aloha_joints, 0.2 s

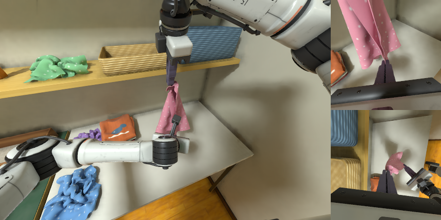R joints 114 26 -82 89 -88 102 150, 521 -113 1198, 34 -5 -94, -94 -7 -34, 2. L joints 70 5 -93 107 -153 82 80, 460 -123 932, 63 -29 -72, -42 -91 0, 2. Torso joints 398. Base. Head -12 40. Camera 153 -18 1376, 75 -16 -64, -21 -98 0
[1.228, 0.091, -1.617, 1.870, -2.673, 1.436, 1.391, 0.02, 1.989, 0.451, -1.432, 1.558, -1.530, 1.782, 2.618, 0.01, 0.398, 0.000, 0.000, 0.000, -0.208, 0.700]

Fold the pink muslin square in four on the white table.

[1.228, 0.091, -1.617, 1.870, -2.673, 1.437, 1.391, 0.00, 1.989, 0.450, -1.432, 1.557, -1.530, 1.782, 2.619, 0.01, 0.398, 0.000, 0.000, 0.000, -0.208, 0.699]
